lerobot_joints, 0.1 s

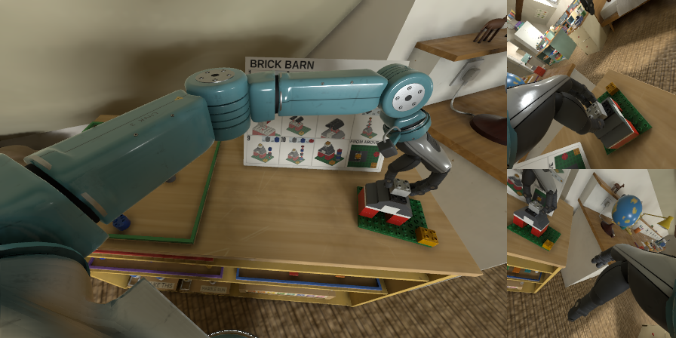R joints 19 82 27 138 78 -88 44, 455 -355 199, 0 0 -100, 100 0 0, 96, tips 15 -12 123, 21 106 124, 4 106 125. L joints 106 5 -84 66 94 -58 -16, 613 -101 113, 0 -1 -100, -26 96 -1, 30, tips 14 -24 125, 23 -69 126, 6 -69 125. Torso joints 111. Base. Head 32 49. Camera 230 41 456, 56 35 -76, 53 -85 0
{"right_j1.pos": 18.9, "right_j2.pos": 81.8, "right_j3.pos": 26.9, "right_j4.pos": 137.7, "right_j5.pos": 77.5, "right_j6.pos": -87.5, "right_j7.pos": 43.6, "right_grip.pos": 100, "right_thumb_x.pos": 15.0, "right_thumb_y.pos": -12.0, "right_thumb_z.pos": 123.1, "right_index_x.pos": 21.2, "right_index_y.pos": 105.6, "right_index_z.pos": 124.3, "right_middle_x.pos": 4.1, "right_middle_y.pos": 106.3, "right_middle_z.pos": 125.3, "left_j1.pos": 105.8, "left_j2.pos": 4.5, "left_j3.pos": -83.7, "left_j4.pos": 66.2, "left_j5.pos": 93.9, "left_j6.pos": -57.6, "left_j7.pos": -16.0, "left_grip.pos": 31, "left_thumb_x.pos": 14.2, "left_thumb_y.pos": -23.7, "left_thumb_z.pos": 124.5, "left_index_x.pos": 23.4, "left_index_y.pos": -68.6, "left_index_z.pos": 125.6, "left_middle_x.pos": 6.3, "left_middle_y.pos": -68.9, "left_middle_z.pos": 125.2, "t1.pos": 111.2, "forward.pos": 0.0, "left.pos": 0.0, "turn_left.pos": 0.0, "pan.pos": 32.0, "tilt.pos": 49.0}

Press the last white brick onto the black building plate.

{"right_j1.pos": 18.9, "right_j2.pos": 81.8, "right_j3.pos": 26.8, "right_j4.pos": 137.7, "right_j5.pos": 77.5, "right_j6.pos": -87.5, "right_j7.pos": 43.6, "right_grip.pos": 100, "right_thumb_x.pos": 15.0, "right_thumb_y.pos": -12.0, "right_thumb_z.pos": 123.1, "right_index_x.pos": 21.2, "right_index_y.pos": 105.6, "right_index_z.pos": 124.3, "right_middle_x.pos": 4.0, "right_middle_y.pos": 106.3, "right_middle_z.pos": 125.3, "left_j1.pos": 106.2, "left_j2.pos": 4.5, "left_j3.pos": -83.5, "left_j4.pos": 66.2, "left_j5.pos": 94.0, "left_j6.pos": -58.0, "left_j7.pos": -15.9, "left_grip.pos": 37, "left_thumb_x.pos": 14.7, "left_thumb_y.pos": -18.7, "left_thumb_z.pos": 124.5, "left_index_x.pos": 23.4, "left_index_y.pos": -73.1, "left_index_z.pos": 125.6, "left_middle_x.pos": 6.3, "left_middle_y.pos": -73.9, "left_middle_z.pos": 125.2, "t1.pos": 111.4, "forward.pos": 0.0, "left.pos": 0.0, "turn_left.pos": 0.0, "pan.pos": 32.0, "tilt.pos": 49.0}
